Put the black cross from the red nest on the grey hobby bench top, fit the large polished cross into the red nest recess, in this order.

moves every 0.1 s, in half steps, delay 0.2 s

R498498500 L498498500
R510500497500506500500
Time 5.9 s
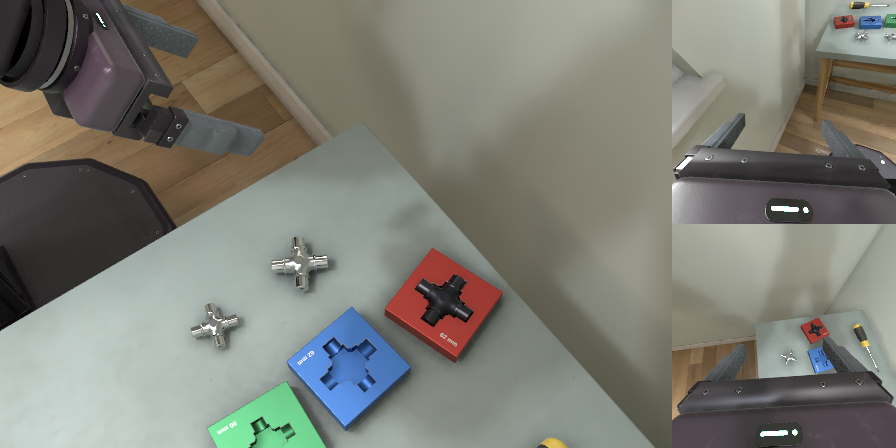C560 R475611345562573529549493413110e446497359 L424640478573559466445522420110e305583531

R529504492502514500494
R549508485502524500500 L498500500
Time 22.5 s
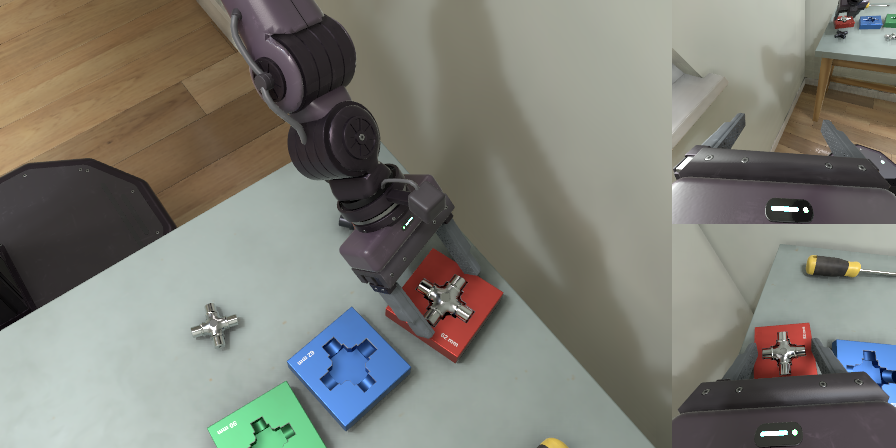C560 R525678329553574459439500421077e453583409 L424640478573559466445522420110e304583531

R485432507
R475418516500500500512
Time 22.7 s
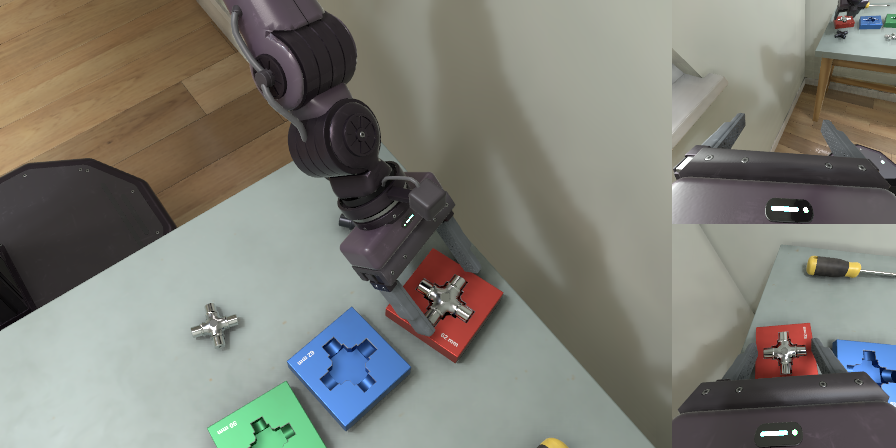C560 R526675330553574459439500421084e453580412 L424640478573559466445522420110e304583531

R464420526
R456432531500500500506
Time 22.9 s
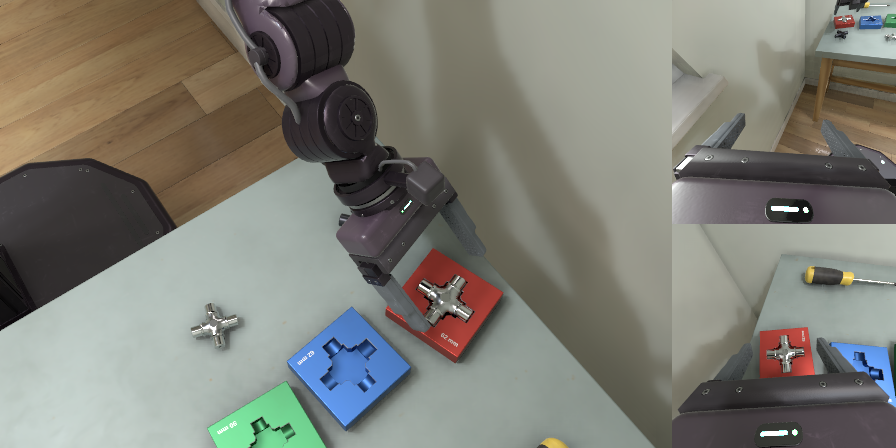C560 R524667331553574459439501421099e452575417 L424640478573559466445522420110e304583531

R460448525
R471464518
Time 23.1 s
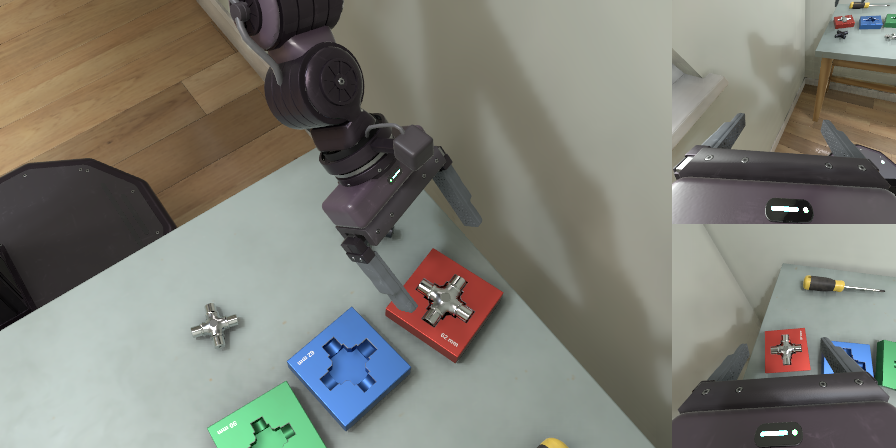C560 R520658334553574459439500421109e450570423 L424640478573559466445522420110e304583531

R485482509
hold
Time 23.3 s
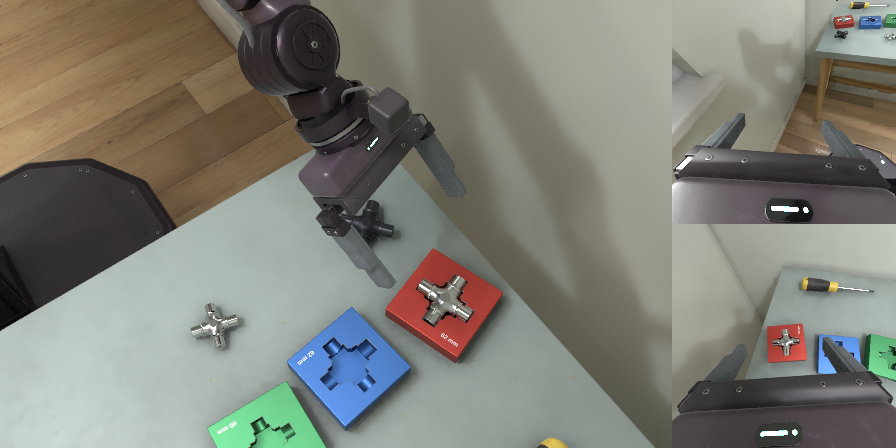C560 R516653337554574459439500421109e447567427 L424640479573559466445522420110e304583531

hold
hold
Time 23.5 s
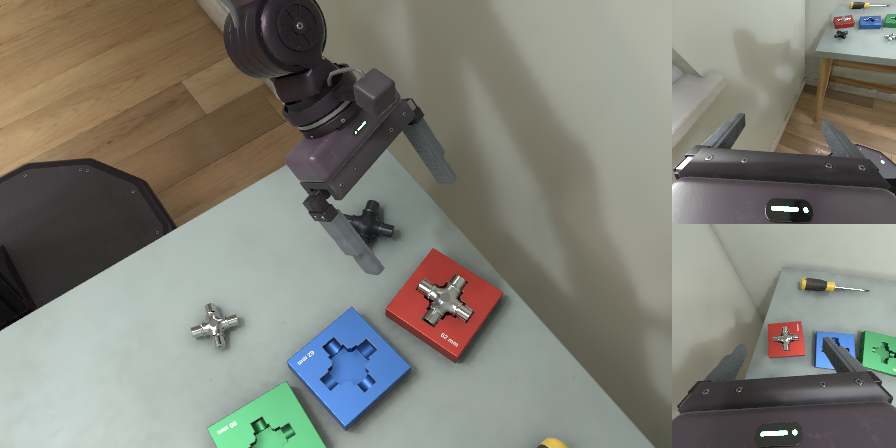C560 R514652338553574459439500421109e447566428 L424640479573559466445522420110e304583531

hold
hold
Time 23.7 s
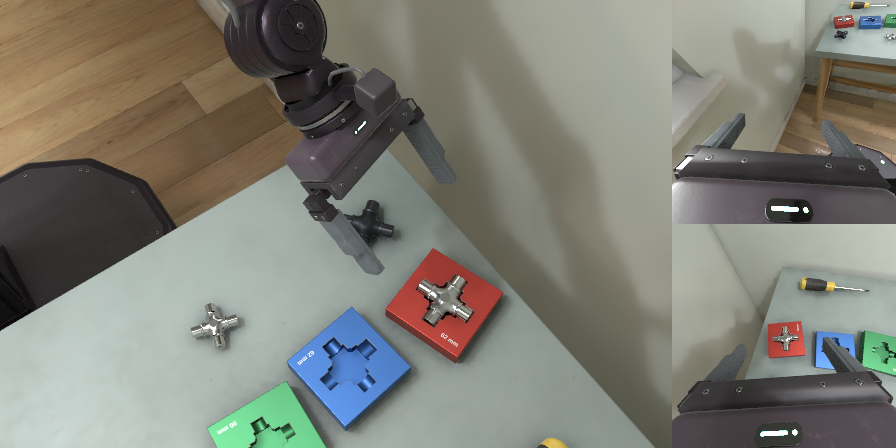C560 R515652338553574459439500421109e447567427 L424640478573559466445522420110e304583531

hold
hold
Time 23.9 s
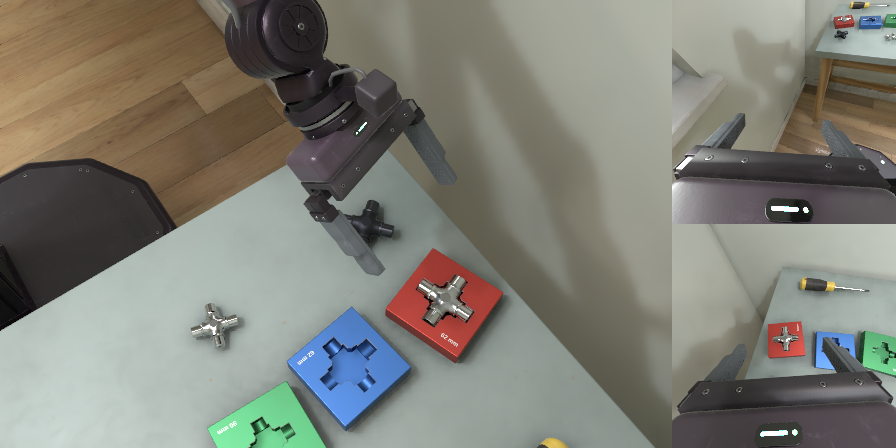C560 R515652338553574459439500421109e447567427 L424640478573559466445522420110e304583531

hold
hold
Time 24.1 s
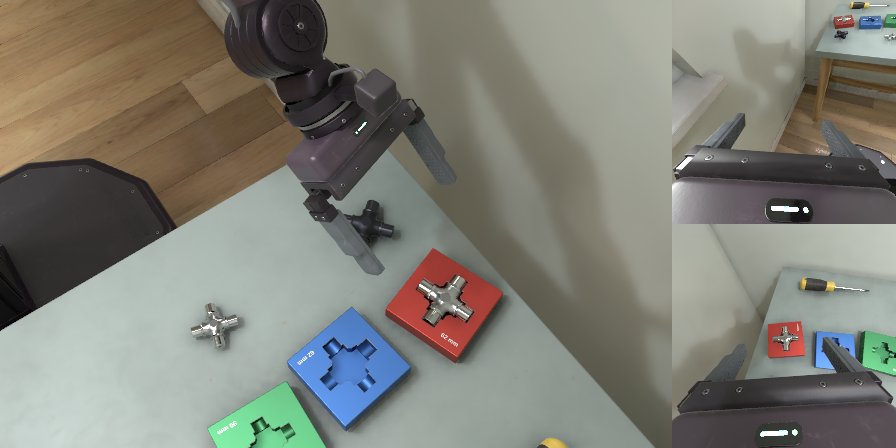C560 R515652338553574459439500421109e447567427 L424640478573559466445522420110e304583531

hold
hold
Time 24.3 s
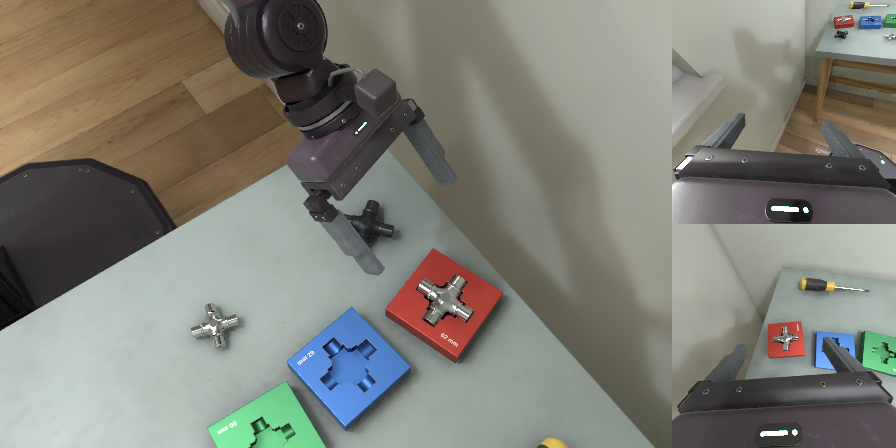C560 R515652338553574459439500421109e447567427 L424640478573559466445522420110e304583531

hold
hold
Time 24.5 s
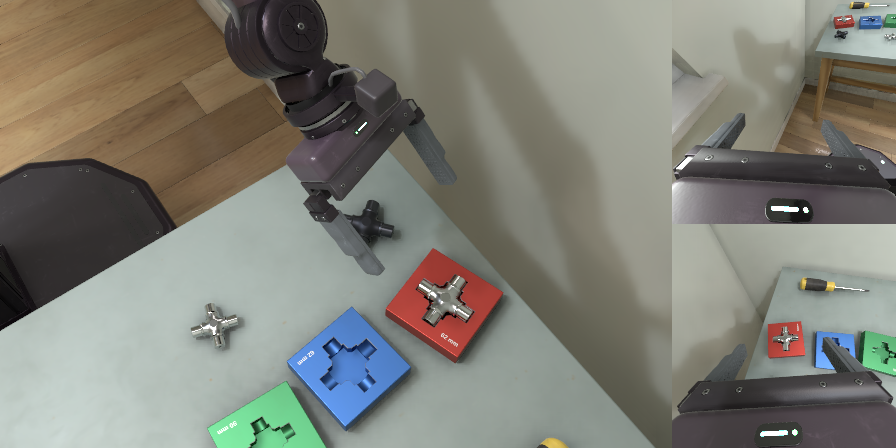C560 R515652338553574459439500421109e447567427 L424640478573559466445522420110e304583531

done
